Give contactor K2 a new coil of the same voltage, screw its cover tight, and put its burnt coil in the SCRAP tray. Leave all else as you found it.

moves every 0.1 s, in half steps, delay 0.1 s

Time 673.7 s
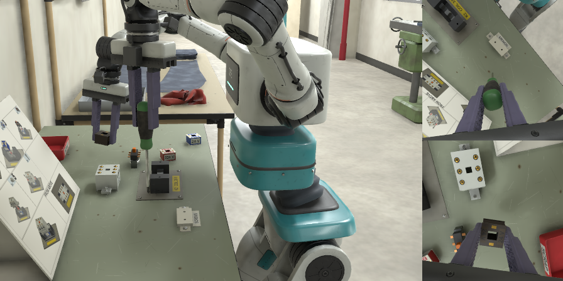C519 R422616592488599500404488527042e471533653 L468576497500600499587500451028e517514440

R413500556499520510500
R413500556499520510500
R413500556496518509500
R414500555496518509500
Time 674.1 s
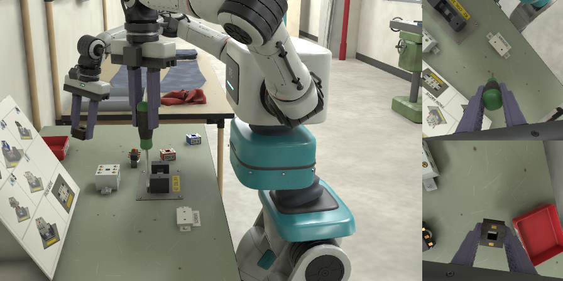C519 R401616606481598501411483542042e470537654 L468577497500600499587500451028e517514440

R414500555498518508500
R413500554498514508500
R415502553499510506500
R421516544
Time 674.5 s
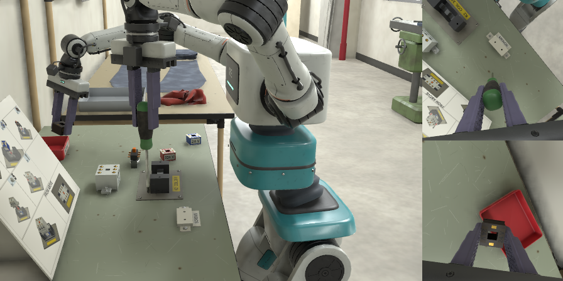C519 R382616619477597501417480552042e465542649 L468577497500600499587500451028e517514440

R433532532499500503500
R451534519
R470526509
R487512501
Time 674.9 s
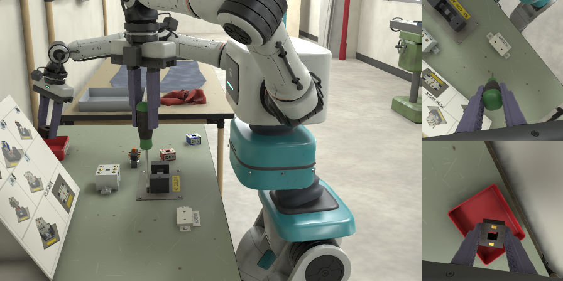C519 R371623625476597501417479552042e460551640 L468577497500600499587500451028e517514440

hold
hold
hold
R500514500
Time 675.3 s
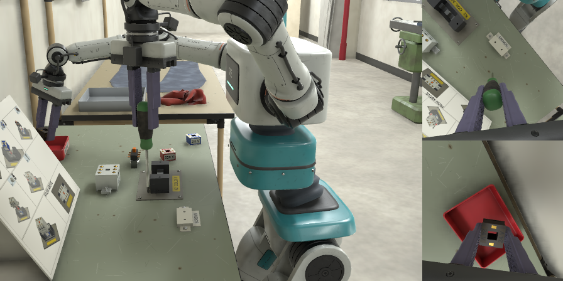C519 R370624624476597501417479552042e459551640 L468577497500600499587500451028e517514440

R499530498
R499538498
R500536500
R501528502
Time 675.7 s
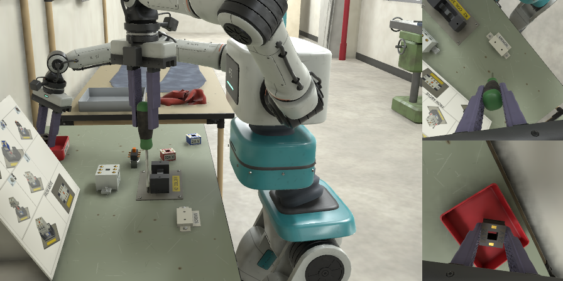C519 R370631624476597501417479552042e459555640 L468577497500600499587500451028e517514440

R500520500
R500510500
R500502500500500500516
hold
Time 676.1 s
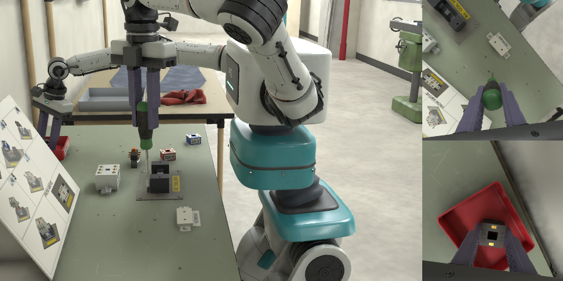C519 R370634624476597501417479552042e459556640 L468577497500600499587500451028e517514440

hold
hold
R502498499
R500482500
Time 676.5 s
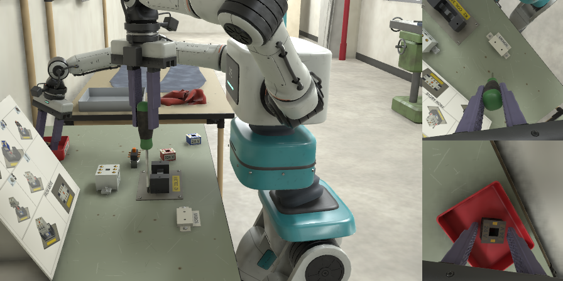C519 R370634624476597501417479552058e459556640 L468577497500600499587500451028e517514440

R501462502
R511436503
R528424506500502500500e521444534
R561444514501504497500
